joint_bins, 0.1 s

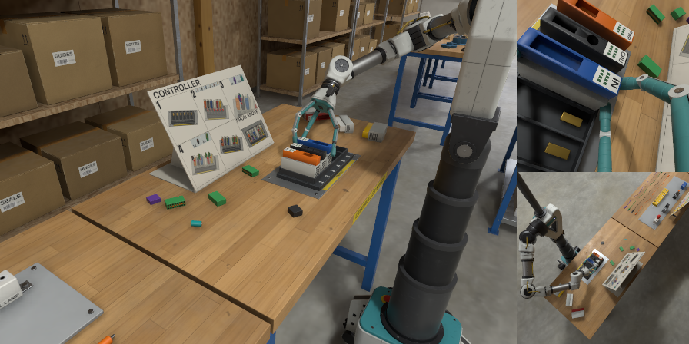R joints 63 52 -95 103 -70 34 -152, 443 15 932, 4 73 -68, 100 -3 3, 87, tips 0 -106 194, 18 14 200, -17 14 200. Torso joints 460. Base. Camera -15 967 1398, 48 -74 -48, -83 -55 2

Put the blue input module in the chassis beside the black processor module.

127 128 128 127 128 128 127 106 128 128 128 128 128 128 128 128 128 128 128 128 128
